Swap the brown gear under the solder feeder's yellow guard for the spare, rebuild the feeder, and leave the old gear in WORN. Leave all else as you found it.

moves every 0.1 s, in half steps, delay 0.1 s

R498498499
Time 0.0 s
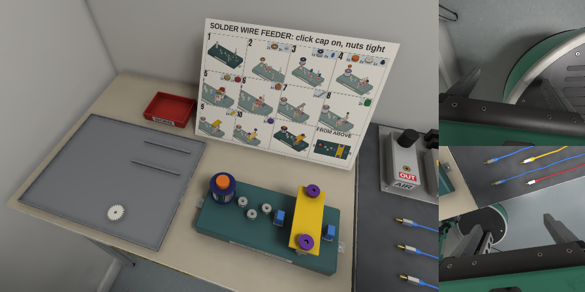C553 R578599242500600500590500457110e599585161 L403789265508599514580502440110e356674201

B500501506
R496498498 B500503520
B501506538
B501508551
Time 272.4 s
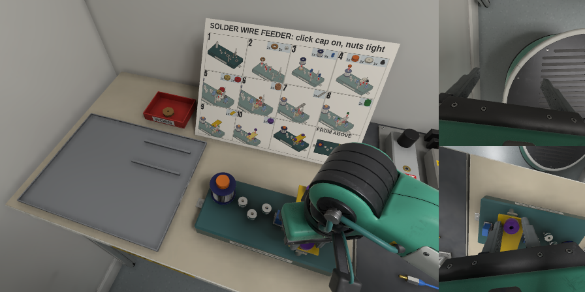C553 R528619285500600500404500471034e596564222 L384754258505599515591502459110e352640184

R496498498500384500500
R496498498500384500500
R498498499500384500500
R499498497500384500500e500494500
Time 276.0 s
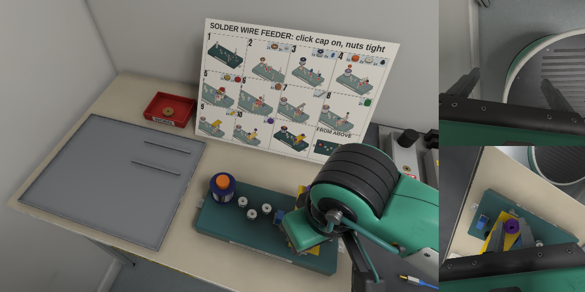C553 R528619285500600500401500486025e595565222 L384754258505599515591502459110e352639184

R496498498500616500500e498500504
R496498498499616502500
R496498498499618502500
R496498498500616500500
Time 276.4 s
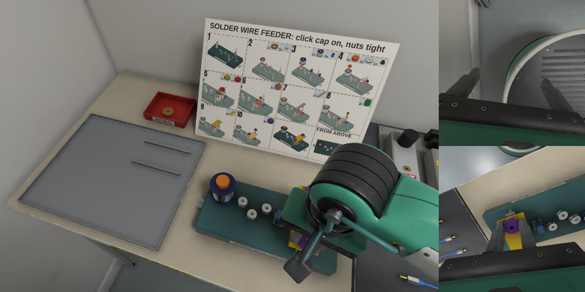C553 R528620285500600500426500567025e595565222 L384754258505599515591502459110e352640184

R496498498500614500500
R496498498500616500500e499498502
R496498498500602500500
R496498498500578500500
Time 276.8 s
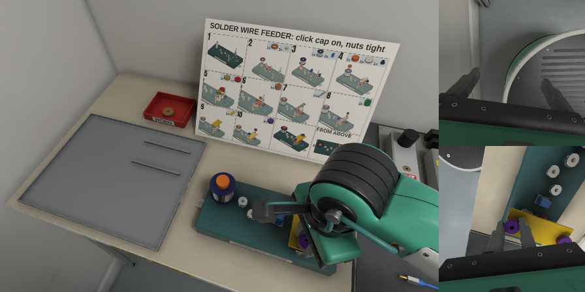C553 R528620285500600500490500600025e595566222 L384754258505599515591502459110e352639184

R496498498500548500500
R496498498500520500500
hold
hold
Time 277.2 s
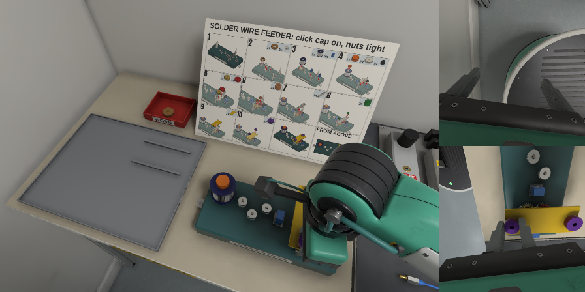C553 R528620285500600500520500598025e595566222 L384754258505599515591502459110e352639185

R496498498500500500510
R496498498500500500509
hold
hold
R498498499500482500500
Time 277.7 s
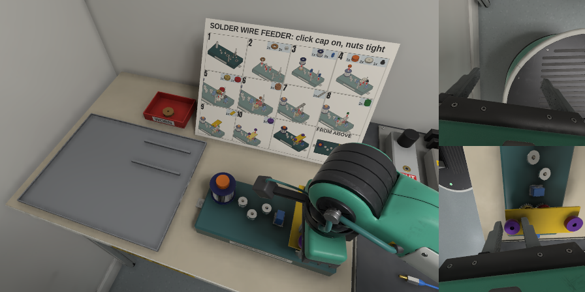C553 R528620285500600500520500598034e595566222 L384754258505599515591502459110e352639185

R498498499500450500500
R498496499500418500500
R498498499500398500500
R498498499502388501500e500492500
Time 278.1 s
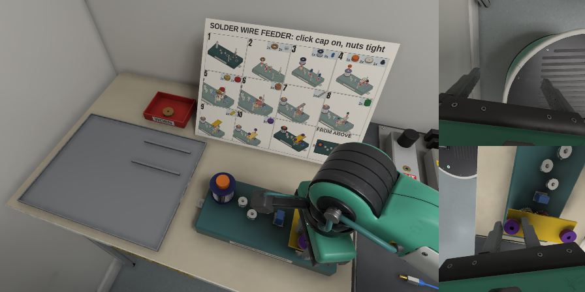C553 R528619285500600500476500597034e595566222 L384754258505599515591502459110e352639185

R499498497502384501500
R499498497500384500500
R498498499501384498500
R497498501503384499500
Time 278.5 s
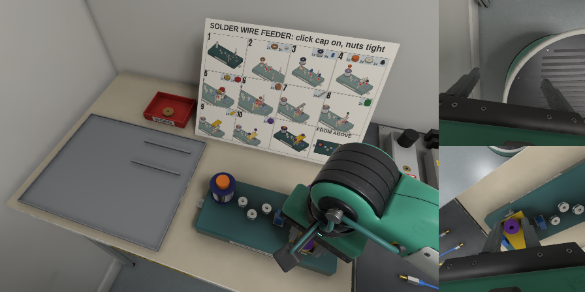C553 R528620285500600499411500545034e595565222 L384754258505599515591502459110e352639185

R496498498500384500500e502494501
R497498497500386500500
R498498499500384500500
R498498499500384500500
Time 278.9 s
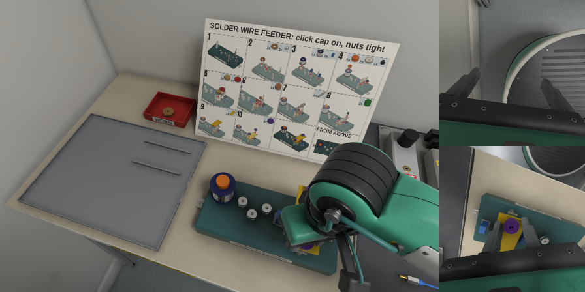C553 R528619285500600500404500472034e595565222 L384754258505599515591502459110e352639184

R498498499500384500500e502492501
R499498497500384500500
R499496497500384500500
R496498498500384500500
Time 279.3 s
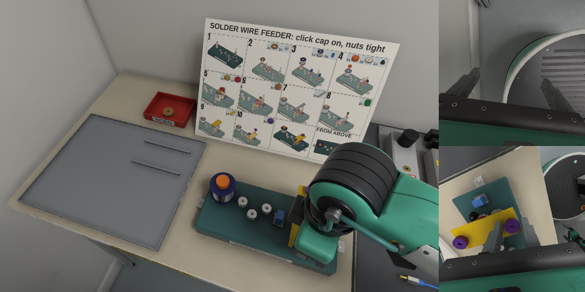C553 R528619285500600500470500405034e596564222 L384754258505599515591502459110e352640184

R496498498500384500500e502494501
R498498499500384500500
R499498497502384501500
R499498497500384500500
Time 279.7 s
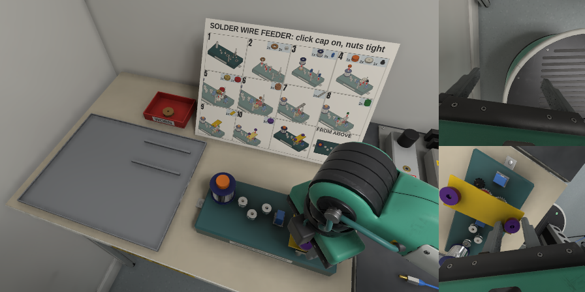C553 R528619285500600500553500415034e596563222 L384754258505599515591502459110e352640184

R499498497500384500500
R498498499500384500500e502490501
R498498499500384500500
R498498499501398498500
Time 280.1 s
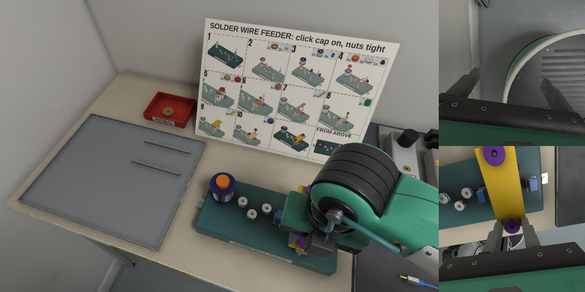C553 R528619285500600500599500486034e596562222 L384754258505599515591502459110e352640184

R497498497500424500500
R497498497500454500466
R498498499500480500500
hold
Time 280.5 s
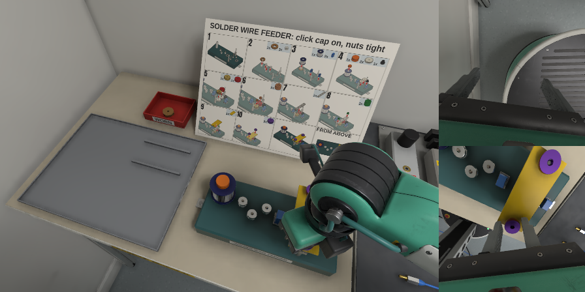C553 R528619285500600500594500535026e596562222 L384754258505599515591502459110e352640184

hold
R496498498500520500500
R496498498500552500500
R496498498500580500500
